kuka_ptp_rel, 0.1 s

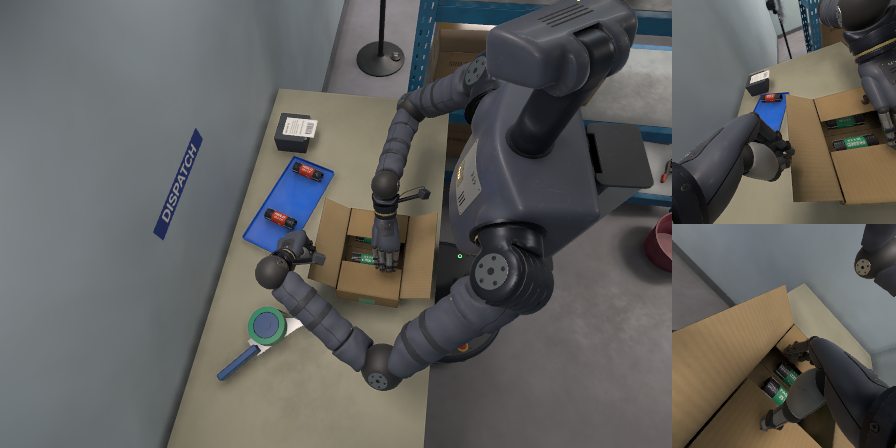R joints 29 29 -72 123 49 -67 -19, 258 32 111, 0 -1 -100, -14 99 -1, 96, tips 15 -12 123, 21 106 124, 4 106 125, -13 107 122, -28 102 103. L joints 39 28 -36 93 80 -89 -32, 473 94 196, -27 -5 -96, -20 98 0, 0, tips 14 -43 122, 22 -51 126, 3 -50 125, -12 -51 122, -28 -53 110. Torso joints 775. Base. Camera 303 437 1164, 11 -41 -91, -99 -11 -7

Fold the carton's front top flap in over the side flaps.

R: PTP_REL {A1 -0.01, A2 -0.08, A3 -0.04, A4 0.05, A5 -0.12, A6 -0.08, A7 0.11}
R: GRIP(87.6)
L: PTP_REL {A1 0.96, A2 -1.98, A3 -1.13, A4 -5.73, A5 -0.09, A6 -0.33, A7 -2.47}
L: SET_index({index_x -1.2, index_y 0.9, index_z 0.3})
